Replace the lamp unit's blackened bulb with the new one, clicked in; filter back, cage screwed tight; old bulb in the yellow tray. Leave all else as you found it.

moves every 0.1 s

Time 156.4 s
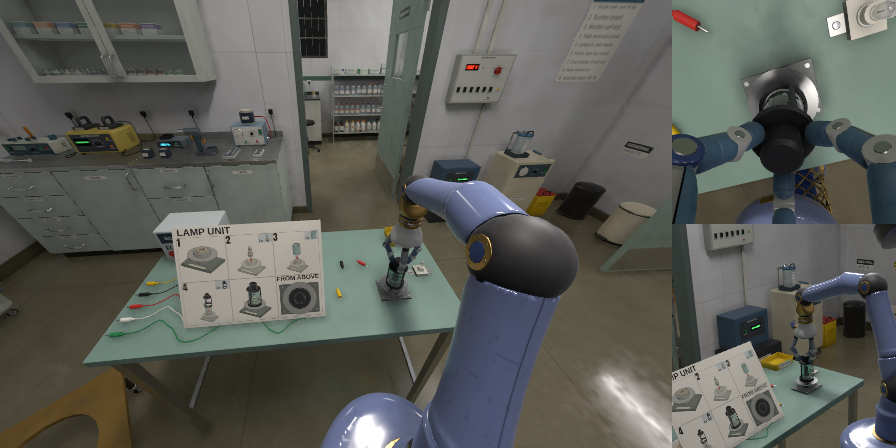C536 R549626373499600500570500428036t500475646i523513646m478513647e550543295

R499500500500536500500t500505500i497498500m504498500e498499500
R500500500500520500500t500502500i497498500m504498500
Rt500499500i497498500m504498500
Ri496498501m501500500
Rt500506498i495498498m506497497
Rt500517493i483490490m519489489
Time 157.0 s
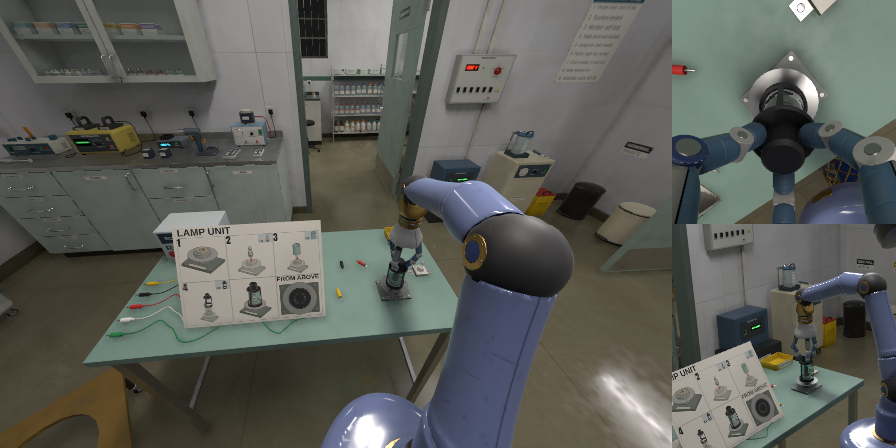C536 R549626373499600500542500409029t500476647i519511647m481511647e550543295

R500500500500498500500t500525487i473484481m529484480
R500499500500493500500t500520490i478487486m524486485
R500499500500480500500t500519491
R501499500500466500500
R501499500500456500500t500520490i477486485m525486484
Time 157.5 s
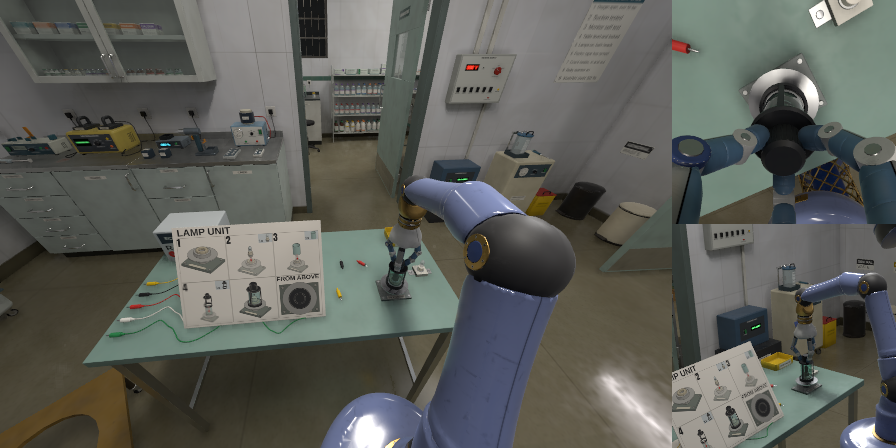C536 R549626373500600499566500425025t500479646i518511645m482510646e551543295

R500499500500450500500t500523488i474484483m528484481
R500499500500446500500t500525486i472483480m531483478e510501499
R500499500500446500500t500526486i470482479m532482477
R501499500500446501500
R501499500500447501500
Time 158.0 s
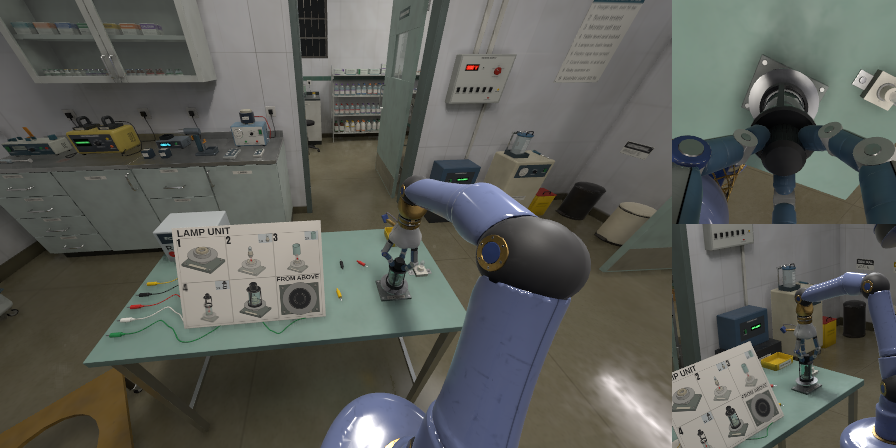C536 R549626373500600499599500513025t500479646i518511645m483510646e555544296

R501499500501446500500
R500498500501446500500e511503499
R500498500500446500500
R500499500500446500500
R500499500500446500500
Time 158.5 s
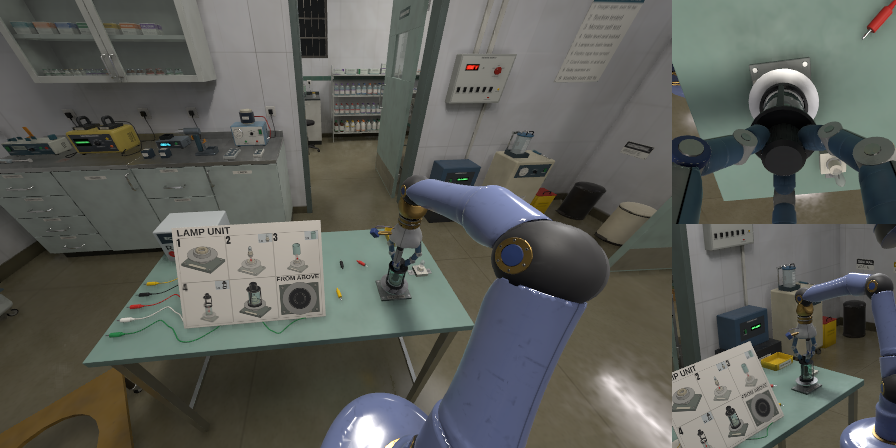C536 R549626373500600500542500591025t500479646i518511646m483510646e560546295

R500498500500447500500e514506501
R500498500500447500500
R500498500500447501500
R500499500500446501500
R500499500500446500500e517508502
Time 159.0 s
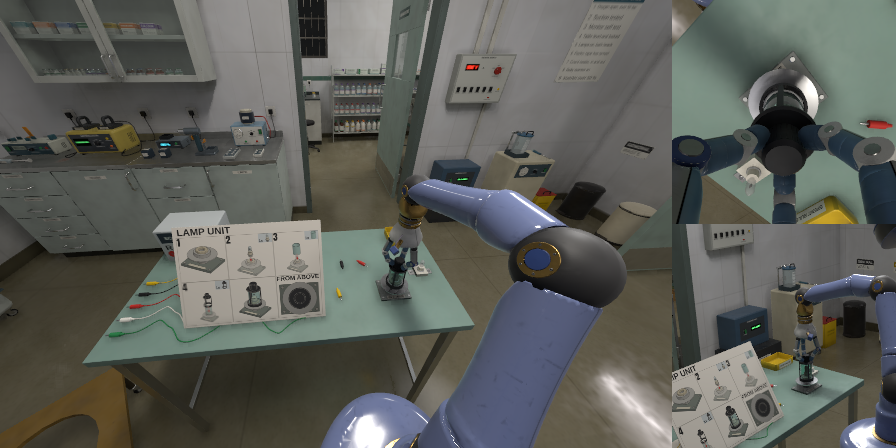C536 R549626373499600500446500584025t500479646i518511646m483510646e567548296

R500498500500446500500
R500499500500447500500
R500499500501447500500
R500498500501446500500e519512503
R500498499500446500500
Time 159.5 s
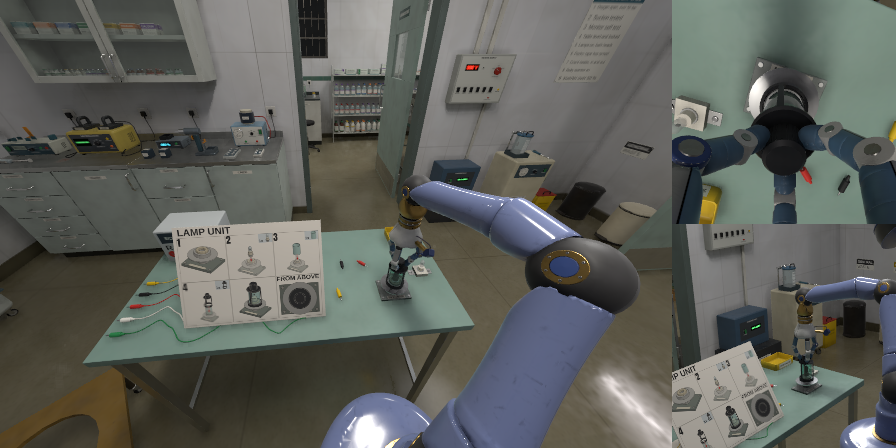C536 R549626373500600500400500498025t500479646i518511646m483511646e577554298

R500498499500447500500
R500498499500447500500
R501498499500446500500e517517506
R501497500500446500500
R501497500500447500500
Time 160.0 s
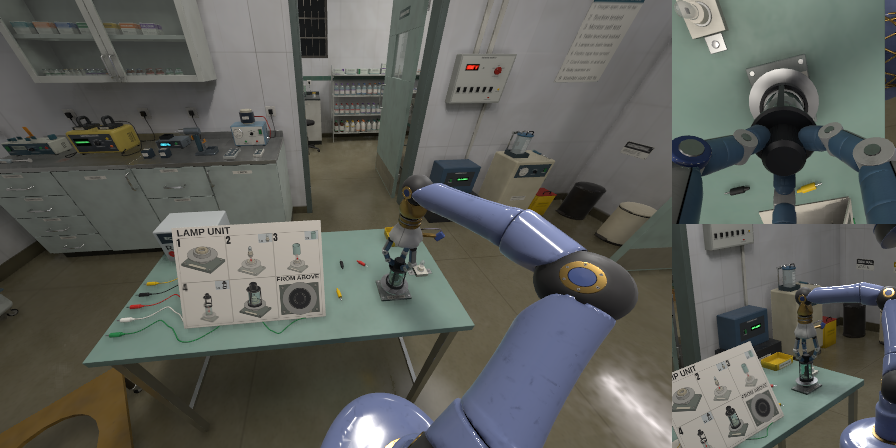C536 R549626373500600499448499415025t500480646i517511646m483511646e585562301

R500497499501447500500e513517506
R500497499501448500500
R501497499500454500500
R501497500500464500500
R500499500500480500500
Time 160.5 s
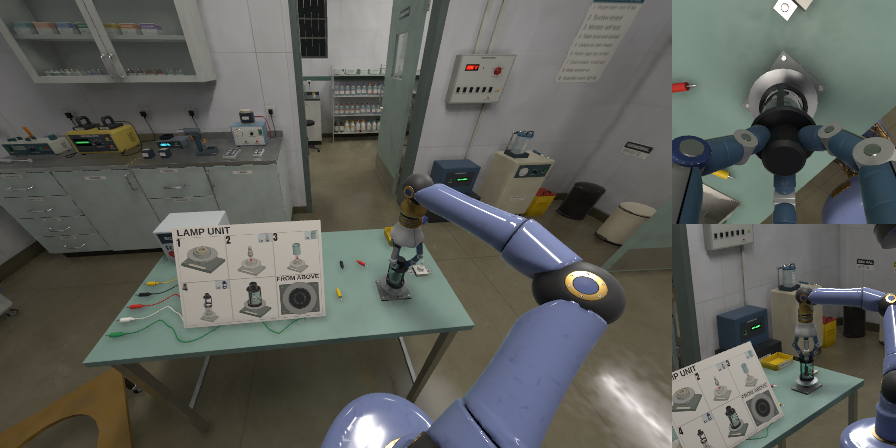C536 R549625373500600500532500405025t500479646i518511646m483511646e591570304

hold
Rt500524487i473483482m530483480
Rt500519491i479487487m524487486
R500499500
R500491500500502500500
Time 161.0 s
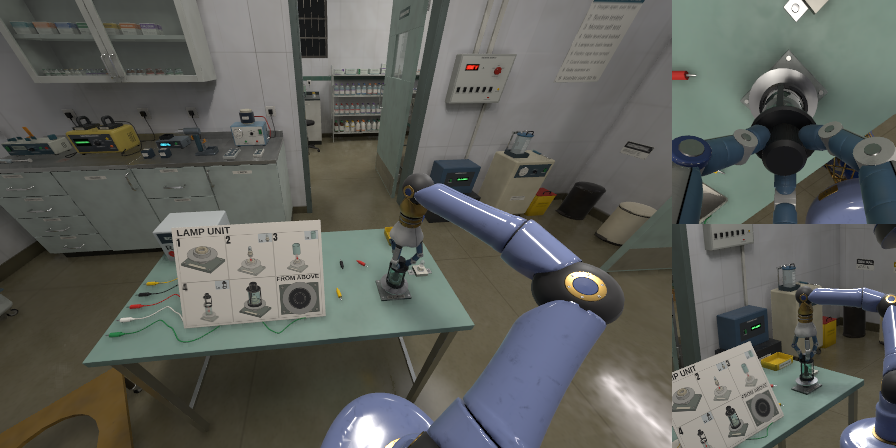C536 R549624373500600500537500407025t500479646i518511646m483511646e591570304

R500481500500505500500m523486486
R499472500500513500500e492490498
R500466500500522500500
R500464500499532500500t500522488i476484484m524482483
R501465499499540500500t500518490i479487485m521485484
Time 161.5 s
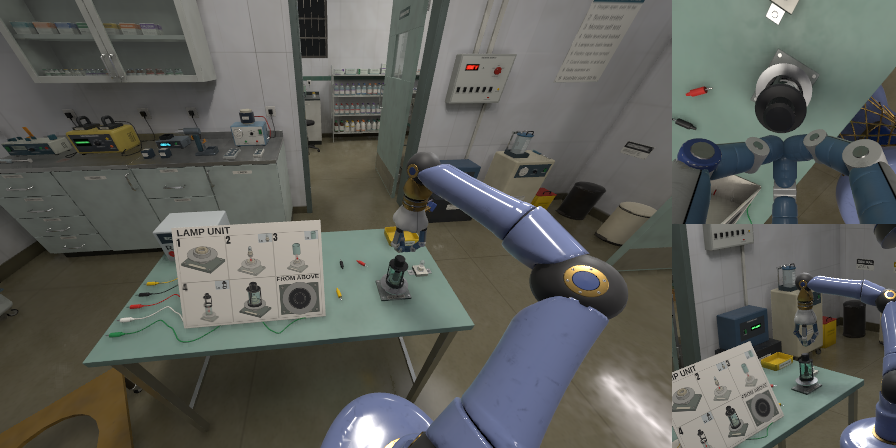C536 R549610373500600500506500400000t500492640i507503639m496503639e585563302

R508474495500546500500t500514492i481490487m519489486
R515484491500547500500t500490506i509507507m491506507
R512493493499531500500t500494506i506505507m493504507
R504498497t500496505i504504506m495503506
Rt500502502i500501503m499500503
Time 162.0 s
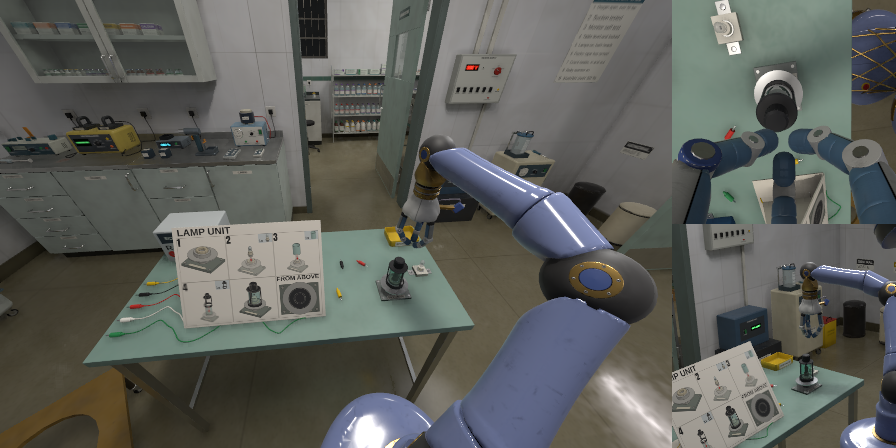C536 R553602371499600499447499415010t500486646i512506646m490506646e581556296

R500500500500500500500t500505501i496499501m503498501
Rt500506500i495498500m504498500
Rt500502500i499500500m501500500
R500501500500502500500t500492499i506503499m493504499
R499504500500505500500t500485500i512506500m488507500
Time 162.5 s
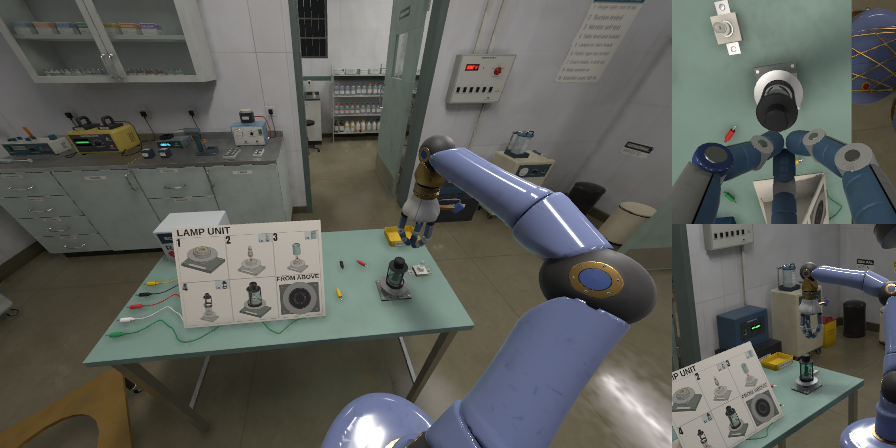C536 R553602371499600499446499416005t500490647i510506647m491505647e580556296

R498506501500506500500t500482500i515508500m484509500
R498507502500506500500t500484500i514508500m485508500
R498507501500507500500
R498506501500507500500
R498506501500506500500
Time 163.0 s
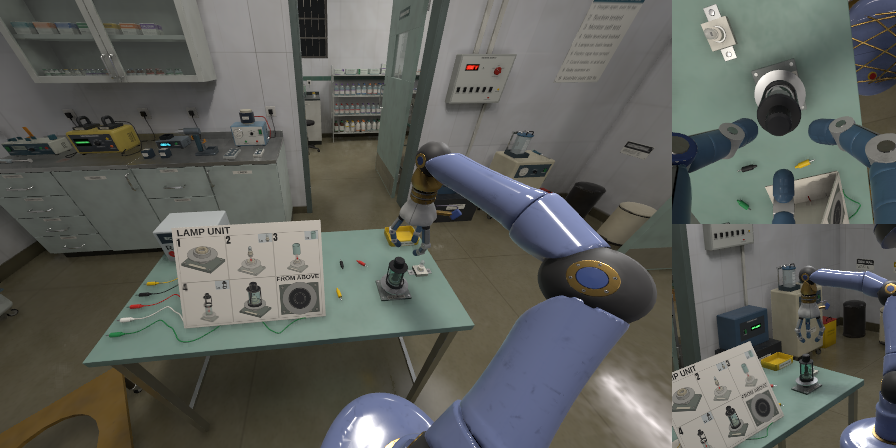C536 R552606371499600499436499423046t500468647i527515646m473515646e580555296

R498507501500506500500
R498507501500507500500
R498506501500507500500
R498506501500506500500
R498507501500506500500
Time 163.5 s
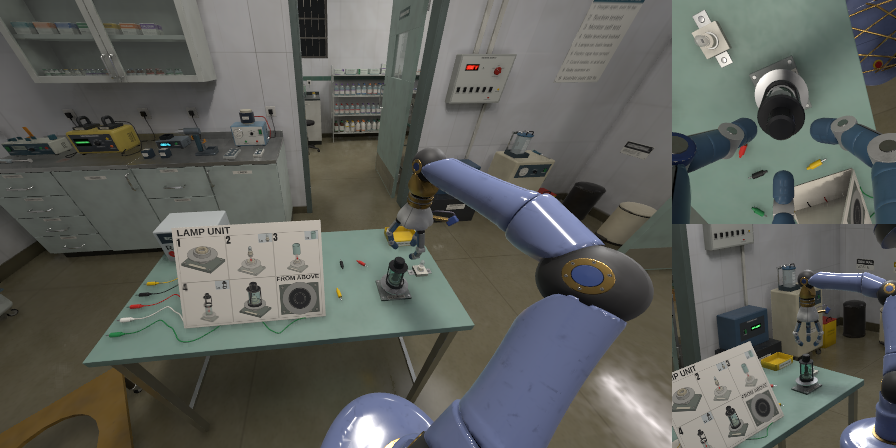C536 R551610372499600499427499432047t500468647i527516646m472516646e579555296

R498507501500507500500
R498506502500507500500
R498506501500507500500
R498507501501506500500
R498507501501506500500
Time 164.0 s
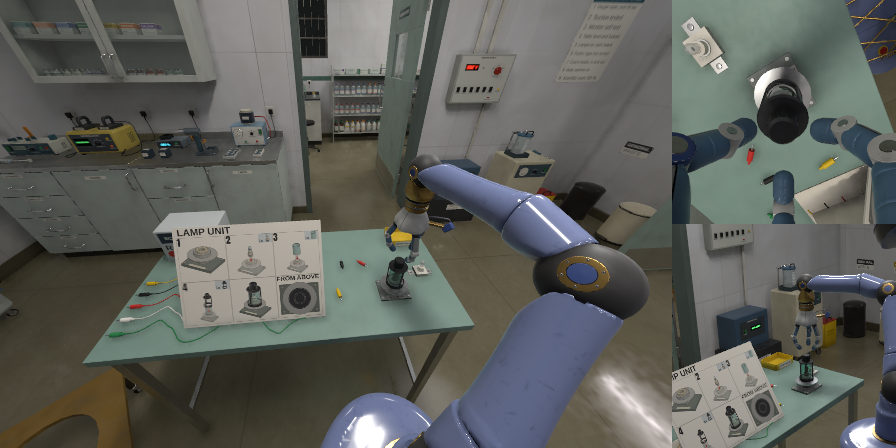C536 R550613373499600500419499442047t500468647i527516646m472516646e579555297

R499506501500507500500
R498507501500507500500
R498508501500507500500
R498512501500507500500
R499518501500508500500
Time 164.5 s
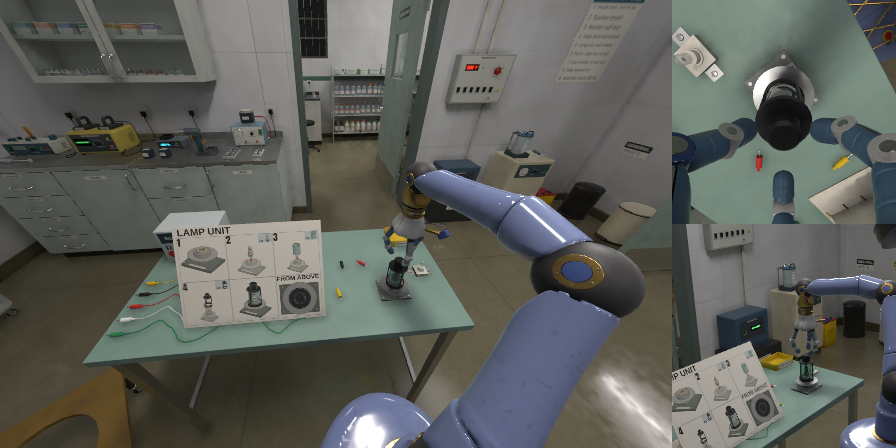C536 R549618373500600500412499453047t500468647i527516646m472516646e578555297

R500520500500508500500
R500517500500507500500
R500511500500504500500
hold
hold
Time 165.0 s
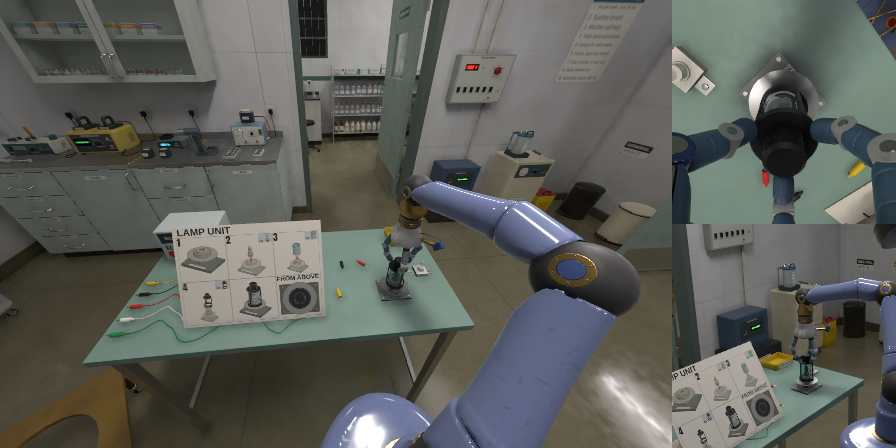C536 R549626373500600499408499462047t500468647i527516646m472516646e578555298

Rt500501500i499500500
R500500500t500505500i496498500m504498500
hold
Rt500505500i496498500
Rt500505500i496498500m504498500
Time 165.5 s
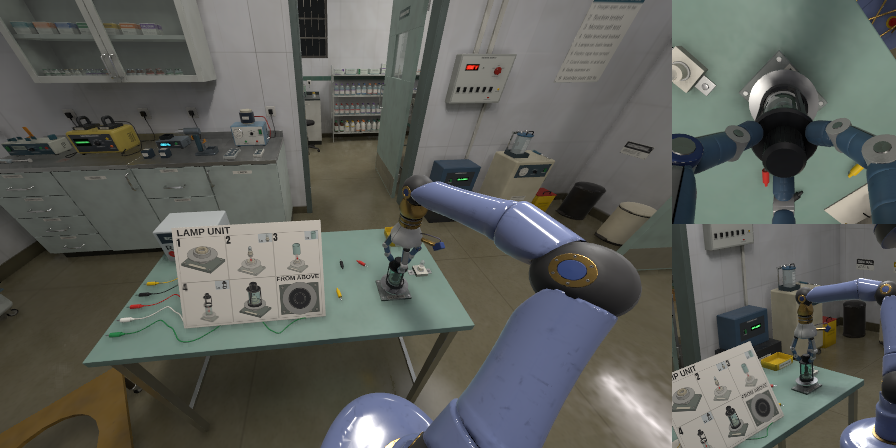C536 R549626373500600500408499462038t500474647i523514646m476514646e578555298

Rt500505500i496498500m504498500
Rt500505500i496497500
Rt500505500i496497500m504498500
Rt500505500i496497500m504498500
Rt500502499i498499499m502499499
Rt500513494i485491492m515491492
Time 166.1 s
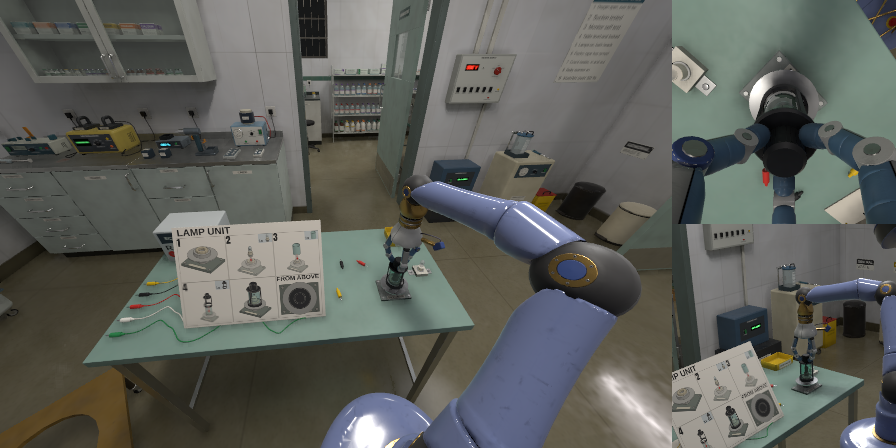C536 R549626373500600500408499462028t500479647i519511647m479512647e578555298

Rt500522487i473485482m527485483
Rt500527484i468481476m532481477
Ri469482477m531482478
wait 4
R499498500
hold
hold
R499498500500497500500e503502501
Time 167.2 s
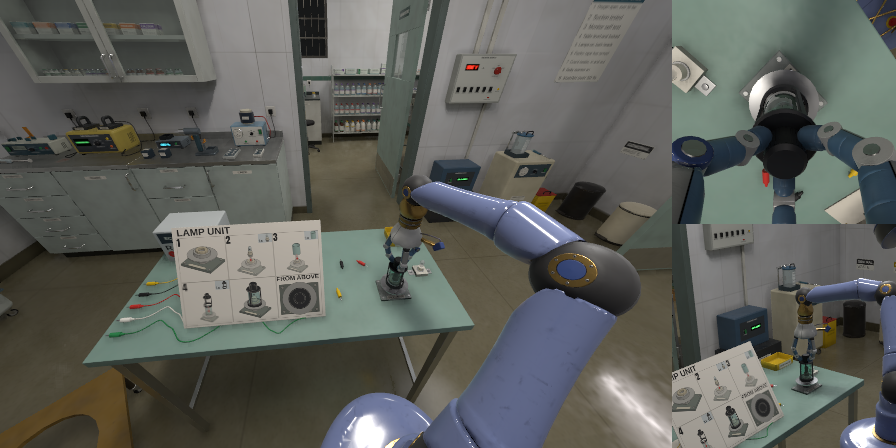C536 R549626373500600500408499461025t500481646i517510646m481511646e578555298

R499498500500491500500e505504501
R500499500500479500500
R500500500500467500500
R500499500501460500500
R500499500500458500500e514514504
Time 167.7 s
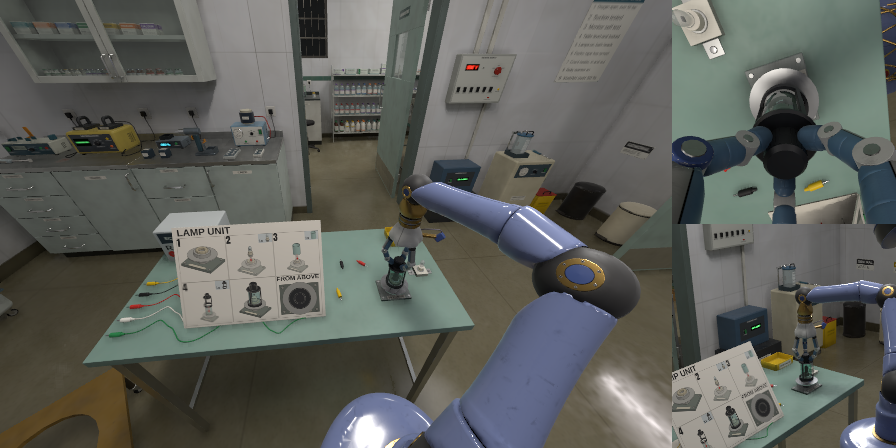C536 R549625373500600500440500420025t500481646i517510646m481511646e582559300

R500499499500458500500
R500499500500458500500
R500499500500458500500
R500499500500459500500
R500499500500462501500e510514506
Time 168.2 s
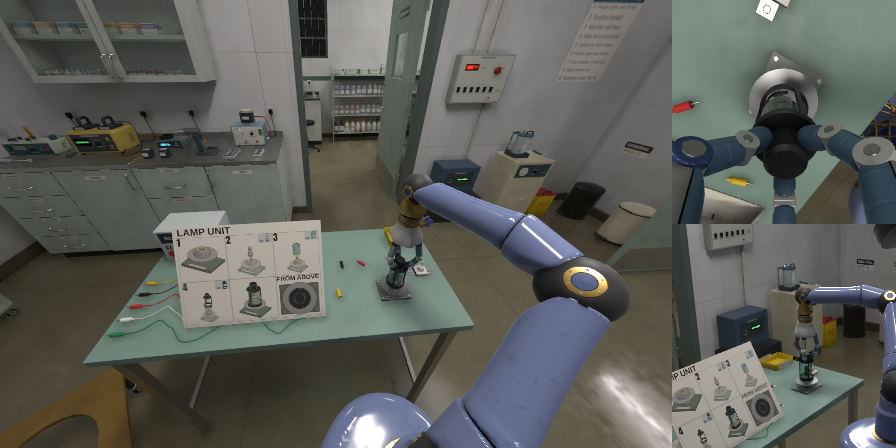C536 R549625373500600500515500401025t500481646i517510646m481512646e588566302

R500499500500467501500
R500500500500481500500
hold
R499499499500499500500
hold
hold
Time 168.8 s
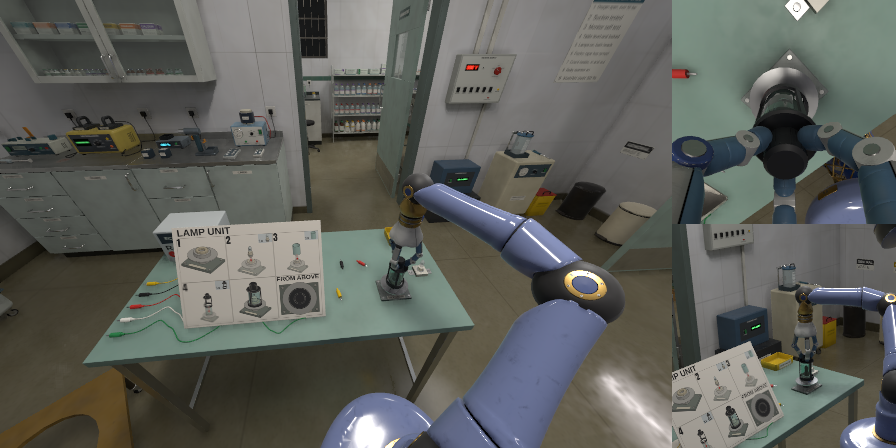C536 R549625373500600500538500407025t500481646i517510646m481512646e590569304

R500491500500503500500
R500481500500506500500
R500472500500513500500
R500466500500521500500
R501463500500532500500e484483496
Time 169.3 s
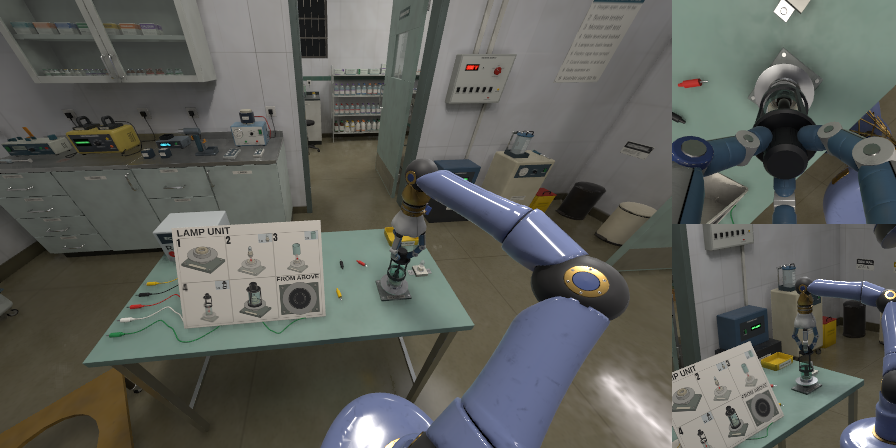C536 R549614373499600500519500402025t500481646i517510646m481512646e586564302

R502465499499541500500t500524487m531481478
R508474495499546500500
R515484491500548499500
R524494486500550500500
R529502482499551500500
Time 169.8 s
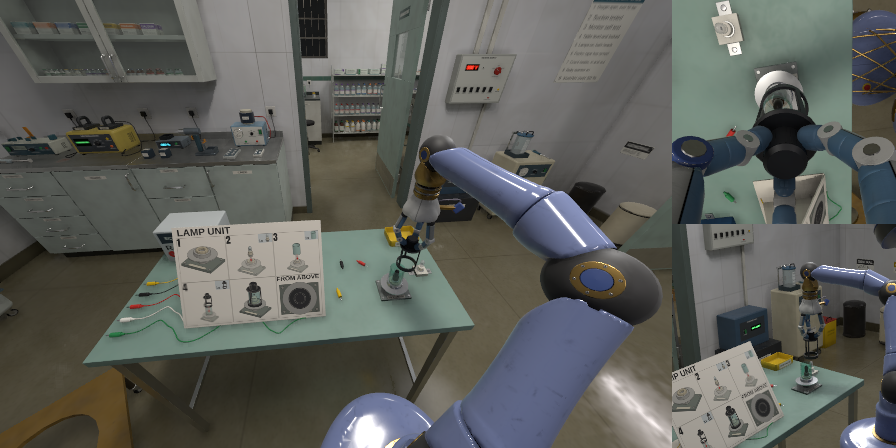C536 R555602370499600500439500421025t500481646i518510646m481511646e580554293

R532505480499551500500e498486470
R532505480499550500500e496487472
R532505480499550500500e492486473
R531506480499550500500e488486476
R528509482499551500500e486488481
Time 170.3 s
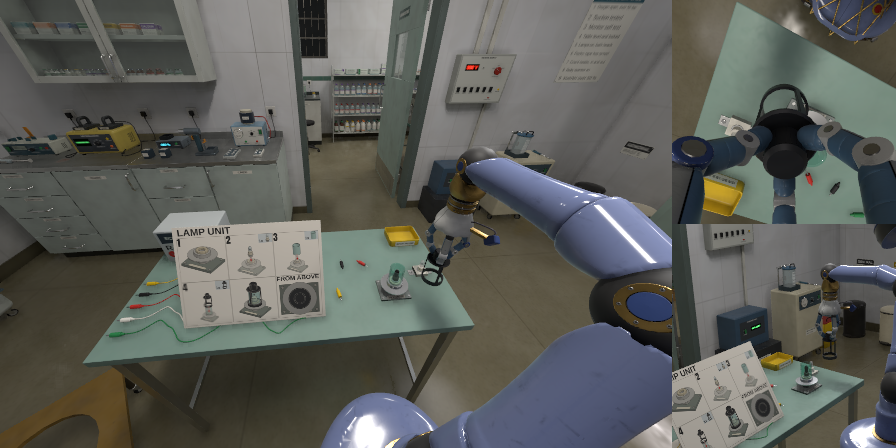C536 R572606359499600500400499505025t500481646i518510646m481511646e576546278

R524513485499550500500e486490487
R515521491499549499500e487492494
R507529495500550499500e489495500
R502534499500550500500
R501535500500550500500
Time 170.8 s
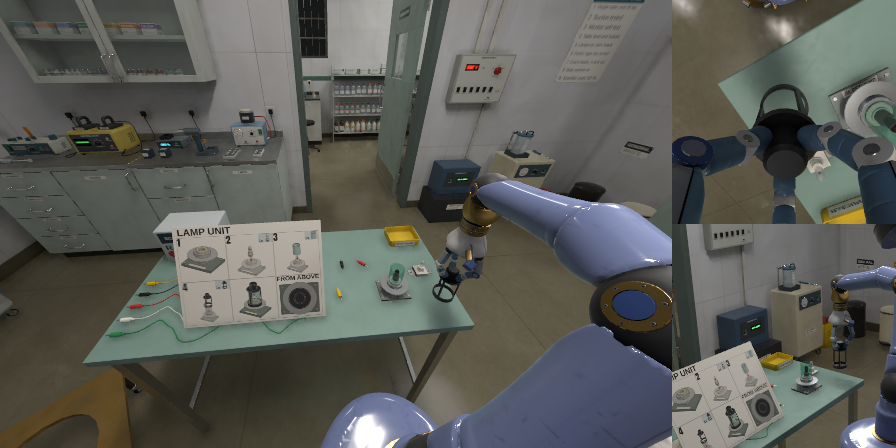C536 R579619355500600500445500584025t500481646i518510646m481511646e570542276

R500533500500545500500t500525486i469483478m530480478
R500528500500539500500
R500522500500530500500
R500517500500520500500
R499512499500510500500
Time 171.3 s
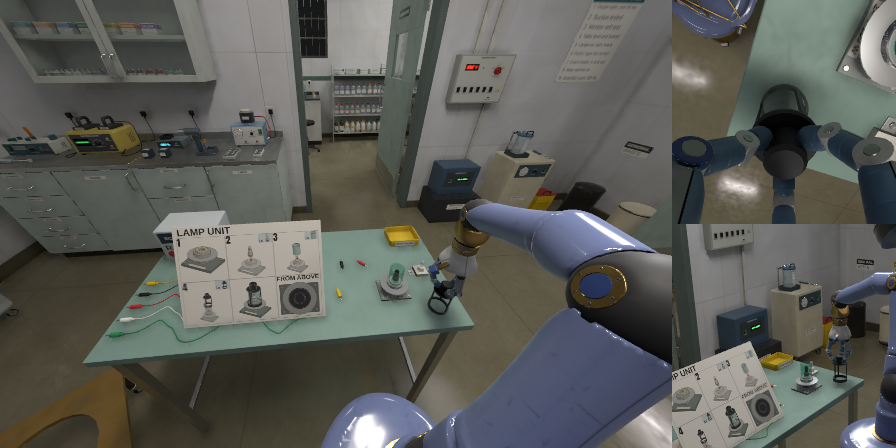C536 R580633355499600499507501600025t500481646i517511646m481511646e569543280

R499509500
R500505500
hold
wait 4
R500500500
hold
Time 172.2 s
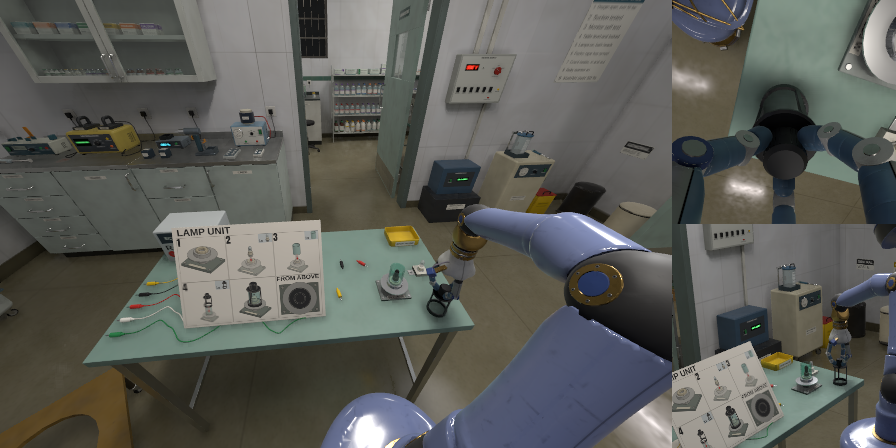C536 R579636355499600499510501599025t500481646i517511646m481511646e569543280

R501500500
Rt500524486m531481477
R500500500
hold
Rt500513494i483491491m517490491
Rt500501500i499500500m500500501
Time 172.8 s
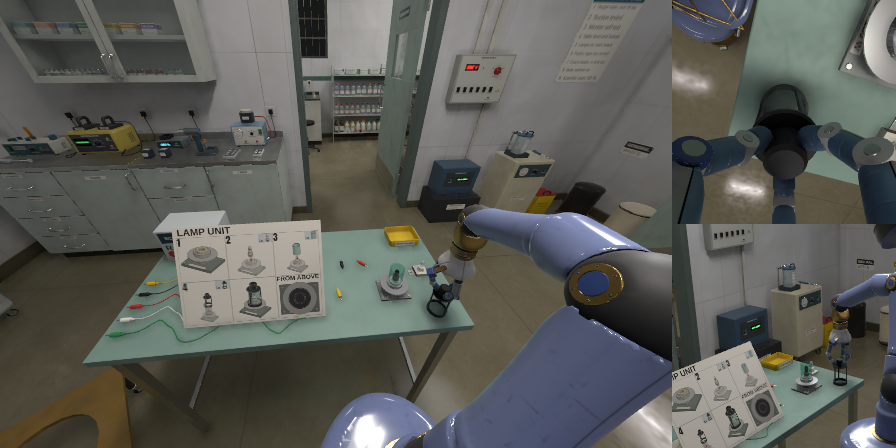C536 R579636355499600499510501599026t500481646i518511646m480511646e569543281

Rt500499500i501500500m499500500
Rt500499500i501501500m499500500
Rt500498499i501500499m499500499
Rt500498499i502501499m499501499
Rt500498499m498501499
Rt500499500m499501500
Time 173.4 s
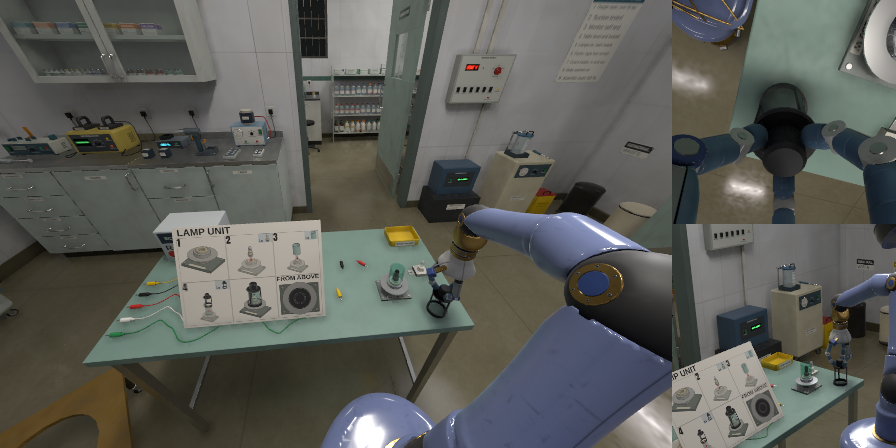C536 R579636355499600499510501599032t500477645i521512645m478513646e569543281

R500494500500502500500t500494501i505503501m495503501
R500482500500504500500t500488501i510506501m490506501
R498473501501510500500t500483501i515508501m486508501e490494493
R494468504503519500500t500486500e485492492
R488474507504526500500t500492500i508504500m494504500e481492493
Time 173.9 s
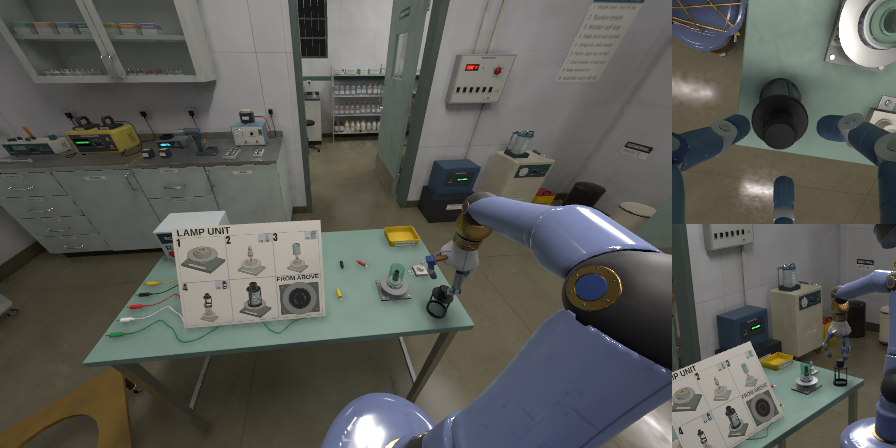C536 R578626356500600502526498596063t500460647i534520646m465520647e565541278

R483486509506531501500e480493495
R480494511507534502500
R480496511508535503500
R480497511508535504500
R481497511508535504500
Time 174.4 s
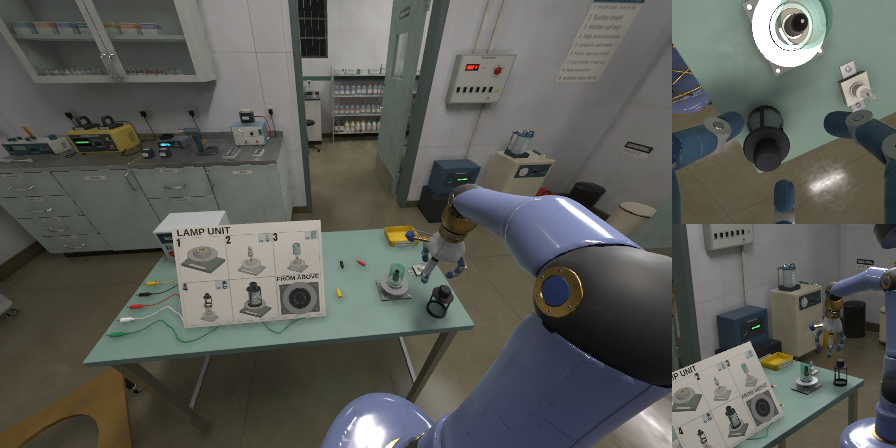C536 R568621361501599514578490562069t500457647i537521646m463522647e554537276

R480497511508534505500
R480497511509534507500
R480497511509534508500
R480498511509534509500
R481501510508533510500
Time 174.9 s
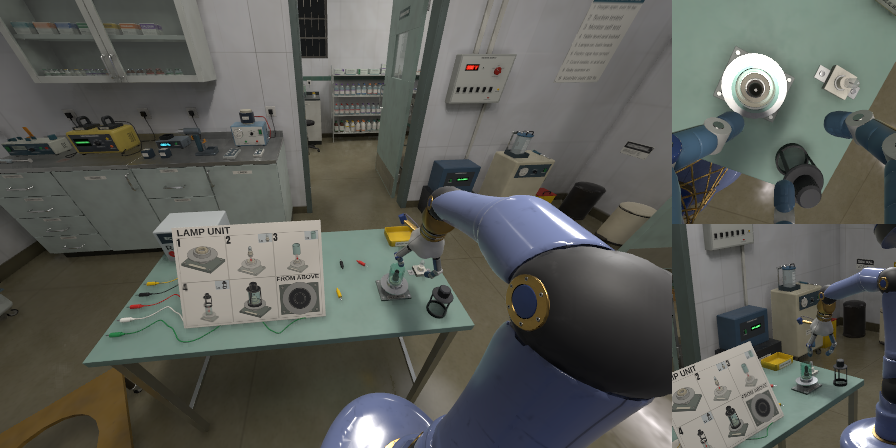C536 R558620368502596528600497501069t500457647i537521646m463522647e546536273

R483505509508533510500
R485509508507530510500
R486509508506526510500
R490508506505520508500
R494506504504514505500
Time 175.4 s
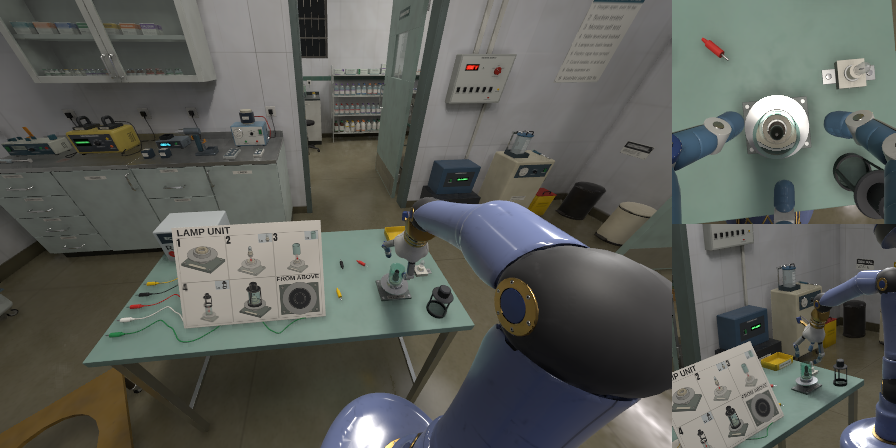C536 R550624372503593538586517452069t500457647i537521646m463522647e544536273

R496503502502508503500
hold
hold
R500500500500500500500
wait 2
R500508500
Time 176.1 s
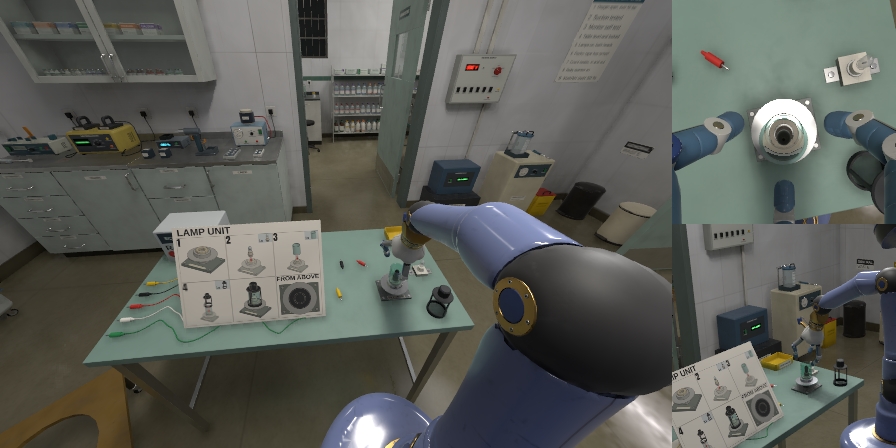C536 R549625373504592539582520446069t500457647i537521646m463522647e544536274

R501517500
R501522500e512503508
R500521500t500503500i498499500m502498500
R500517500t500505500i496498500m504497500
R500512501t500505500
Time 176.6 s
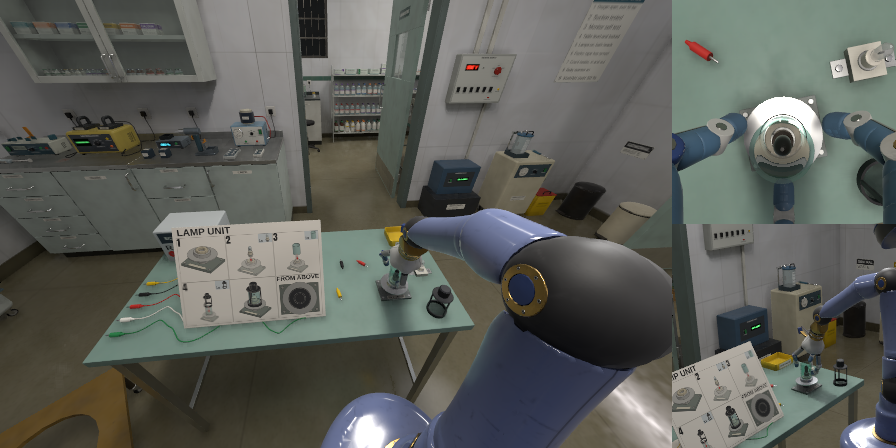C536 R549635373504592539582520446064t500461647i535520646m465520647e549537278

R500506500t500505500i496498500m504498500
Rt500505500i496498500m505498500
Rt500505500i496498500m505498500
Rt500505500i496498500m504497500
Rt500505500i496498500m504497500
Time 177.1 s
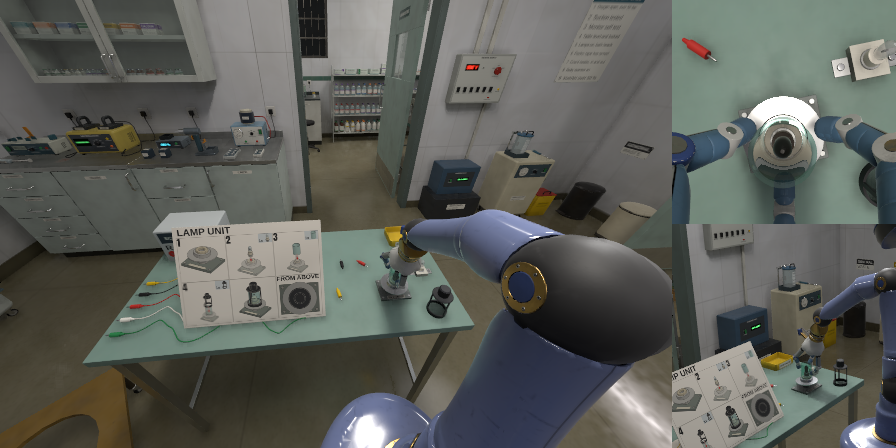C536 R549636373504592539582520446050t500468647i530517646m471517647e549537279

Rt500505500i496498500m504497500
Rt500501500i496497500m501499500
Rt500499500i496497500
Ri499499500
Rt500506498i497498499m506497498
Rt500511497i492496497m511494496
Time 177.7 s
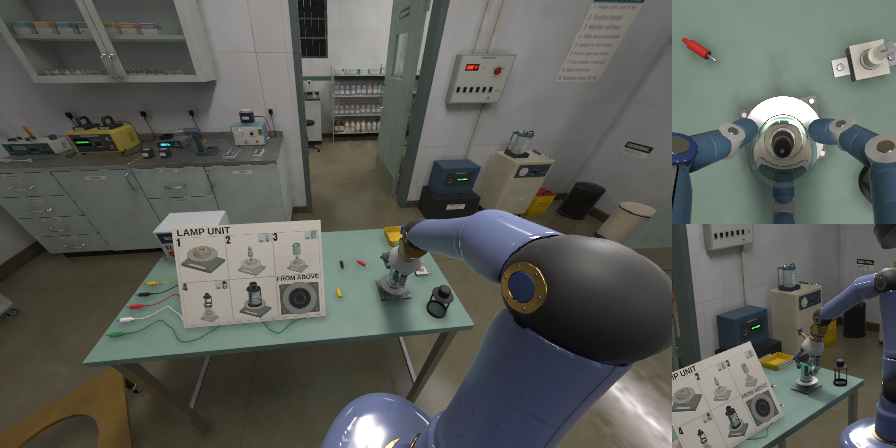C536 R549636373504592539582520446045t500469647i526515647m473516647e549537279

Rt500513496i488493495m514492495
hold
hold
R501488500
R501475500
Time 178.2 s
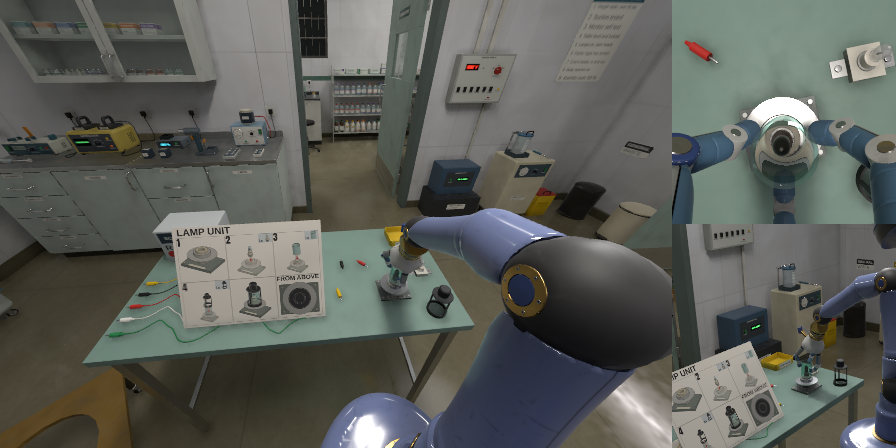C536 R549633373504592539582520446043t500471646i525515646m474515646e549537278

R500466500
R499463500
R491467496499499500500
R481474492498497501500
R467486487497495502500
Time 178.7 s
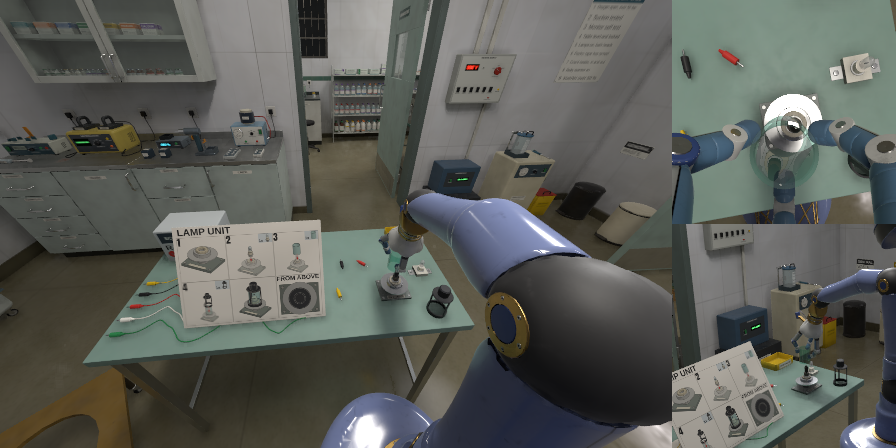C536 R543617370502593538583520448043t500471646i525515646m474516646e540535270

R457499483496494502500
R454510481496493502500
R458519482496492502500
R471532488497492501500
R485544494498492500500
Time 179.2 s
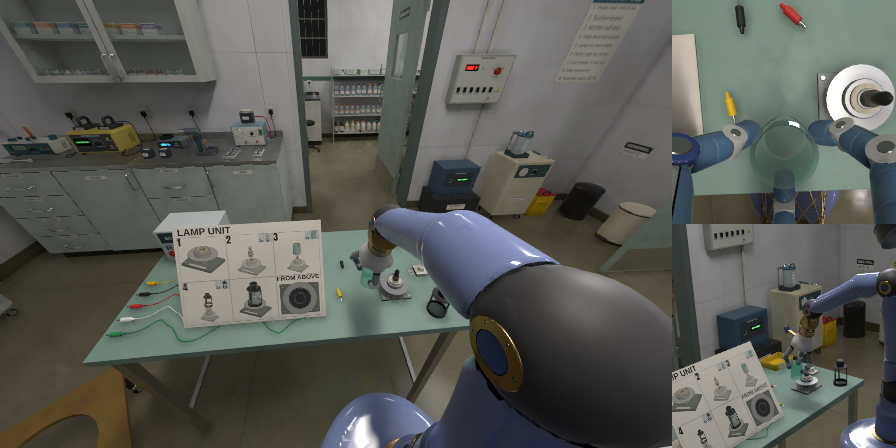C536 R524628362496595532589518459043t500471646i525515646m474516646e536535268

R494547498499494499500
R498542499500495499500e524505526
R499533500501496499500
R500524500501497499500
R499516499
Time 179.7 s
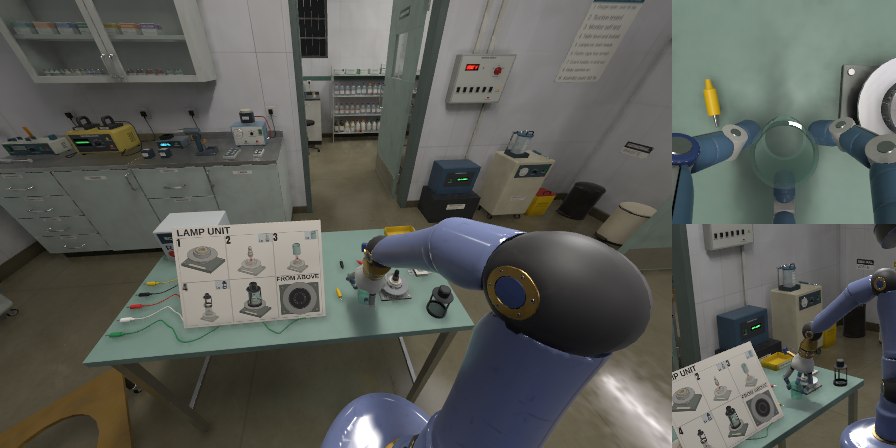C536 R523646361495595531593516466043t500471646i525515646m474516646e546537280

R500511500
hold
hold
R500500499
hold
